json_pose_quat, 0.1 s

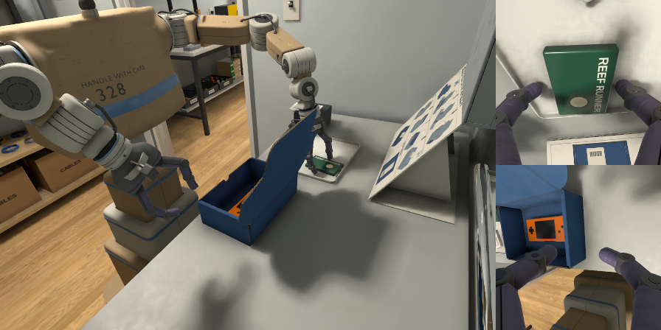R 423 -186 166, 30 46 -84, -15 -84 -51, 45, tips 0 -31 146, 0 30 146. L 557 264 21, 31 -5 -95, 14 99 0, 79, tips 0 48 146, 0 -48 147. Base. Camera 799 -482 525, -48 69 -54, 85 53 -8
{"right": {"position": [0.423, -0.186, 0.166], "rotation": [0.255, -0.952, 0.114, -0.125], "gripper": 0.045, "thumb": [0.000, -0.031, 0.146], "index": [0.000, 0.030, 0.146]}, "left": {"position": [0.557, 0.264, 0.021], "rotation": [0.156, 0.071, 0.985, -0.012], "gripper": 0.079, "thumb": [0.000, 0.048, 0.146], "index": [0.000, -0.048, 0.147]}, "base": [0.000, 0.000, 0.000]}

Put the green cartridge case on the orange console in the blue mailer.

{"right": {"index": [0.000, 0.031, 0.146]}, "left": {"position": [0.557, 0.264, 0.022], "gripper": 0.073, "thumb": [0.000, 0.047, 0.146], "index": [0.000, -0.043, 0.147]}}
